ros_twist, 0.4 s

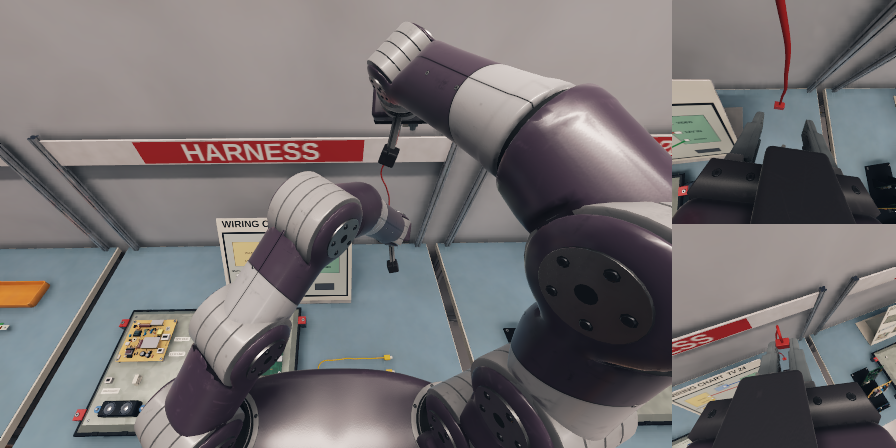R 509 -141 628, 69 -26 -68, -24 -96 14, 17. L 513 -160 295, 60 -19 -78, -23 -97 7, 56. Base. Camera 20 -3 899, 65 -1 -76, -1 -100 0

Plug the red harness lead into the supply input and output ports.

right_twist: {linear: {x: 0.000, y: 0.001, z: 0.000}, angular: {x: 0.00, y: 0.00, z: 0.00}}
right_gripper: {position: 0.000}
left_twist: {linear: {x: 0.008, y: 0.039, z: -0.005}, angular: {x: 0.02, y: 0.02, z: 0.04}}
left_gripper: {position: 0.056}
cmd_vel: {linear: {x: 0.000, y: 0.000}, angular: {z: 0.000}}
